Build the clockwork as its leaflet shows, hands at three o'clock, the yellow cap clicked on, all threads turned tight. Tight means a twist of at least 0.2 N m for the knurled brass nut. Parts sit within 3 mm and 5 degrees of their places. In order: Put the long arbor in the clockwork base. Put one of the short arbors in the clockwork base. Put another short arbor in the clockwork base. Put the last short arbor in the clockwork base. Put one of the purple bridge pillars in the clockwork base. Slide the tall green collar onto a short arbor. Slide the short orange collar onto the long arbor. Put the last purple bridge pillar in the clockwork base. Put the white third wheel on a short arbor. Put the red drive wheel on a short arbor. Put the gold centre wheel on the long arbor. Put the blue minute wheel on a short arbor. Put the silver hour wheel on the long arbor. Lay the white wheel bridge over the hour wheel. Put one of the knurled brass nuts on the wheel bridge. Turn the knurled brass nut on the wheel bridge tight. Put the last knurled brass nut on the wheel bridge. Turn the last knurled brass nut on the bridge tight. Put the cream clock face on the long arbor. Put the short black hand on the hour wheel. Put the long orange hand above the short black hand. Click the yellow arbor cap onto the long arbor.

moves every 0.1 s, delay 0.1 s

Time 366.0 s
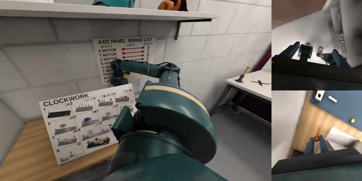C534 R477604389499600500587500450019e546550356 L433666222492599509517493598110e465615147 E428534

hold
hold
hold
R494492498500496500500
R487485495500491500500
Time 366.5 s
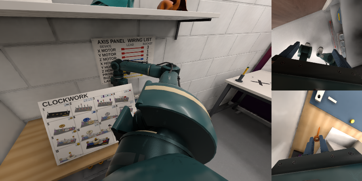C534 R477604388499600500587500450019e546551356 L433666222492599509517493598110e465615147 E428534

R476481492500487500500
R468482489500484500500
R461488487500482500500
R459496486500482500500
R458500486500482500500
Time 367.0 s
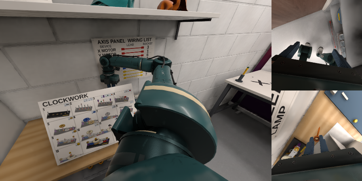C534 R462596383499600500597500475019e536544360 L433666222492599509517493598110e465615147 E428534

R458501486500482500500
R458501486500482501500
R458501486500482501500e460483499
R458501486500482501500
R458501487500482500500
